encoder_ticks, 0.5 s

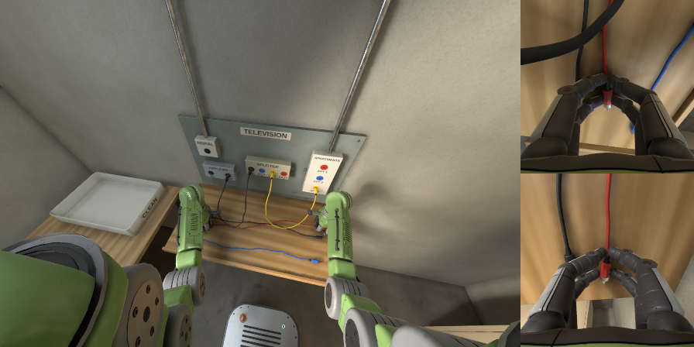R joints 4 12 6 81 41 -117 37, 527 -218 16, 7 2 -100, 100 -2 7, 1, tips 18 -8 148, 18 9 148, -18 11 147, -18 -20 146. L joints 21 -8 33 72 140 120 126, 447 330 15, 1 -3 -100, -99 -14 0, 0, tips 18 7 147, 18 -8 148, -18 -11 146, -18 13 146. Torso joints 829. Base. Head 9 48. Camera 107 13 825, 66 11 -74, 16 -99 0
2089,2186,2121,2967,2513,718,2466,1,18,-8,148,18,9,148,-18,11,147,-18,-20,146,2284,1962,2427,2862,3645,3418,3484,0,18,7,147,18,-8,148,-18,-11,146,-18,13,146,829,0,0,2048,2152,2595

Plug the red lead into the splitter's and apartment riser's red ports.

2089,2188,2116,2961,2505,731,2458,0,18,30,120,18,-41,105,-18,-36,108,-18,30,113,2282,1964,2424,2858,3644,3417,3485,0,18,-30,120,18,42,104,-18,36,108,-18,-35,109,829,0,0,2048,2153,2593
